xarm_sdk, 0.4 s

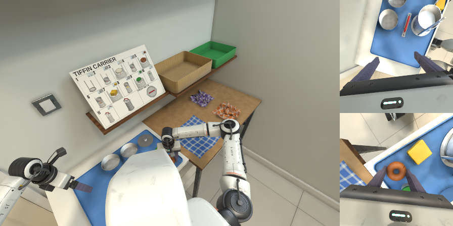R 459 -286 16, 0 0 -100, 53 85 0, 69. L 537 168 218, 11 -17 -98, -84 -54 0, 128. Base. Camera 38 -4 900, 59 -43 -69, -62 -78 -5
right.set_servo_cartesian([458.6, -286.4, 16.2, -179.9, 0.1, 147.8])
right.set_gripper_position(456)
left.set_servo_cartesian([537.4, 167.9, 218.1, -179.9, -12.0, -57.4])
left.set_gripper_position(850)
base.move(0.0, 0.0, 0.0)

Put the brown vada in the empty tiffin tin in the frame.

right.set_servo_cartesian([458.8, -286.5, 60.8, -179.9, 0.1, 147.8])
right.set_gripper_position(448)
